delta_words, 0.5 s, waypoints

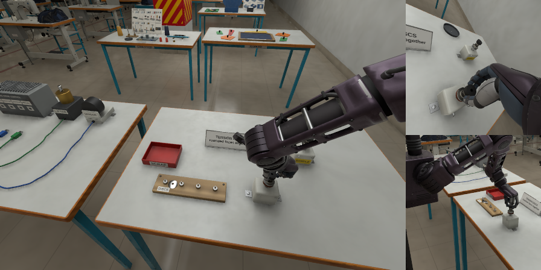R 196 428 308, 0 100 0, 88 0 47, 21, tips 13 21 105, 20 56 106, 5 55 106, -8 34 55, -18 33 50. Base. Camera 546, 0 67 74, 100 0 0

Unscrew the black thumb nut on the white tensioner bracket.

R right 0 ccw 66 close 18t500522494i498488496m500492496r500500496l501501496 B500500500
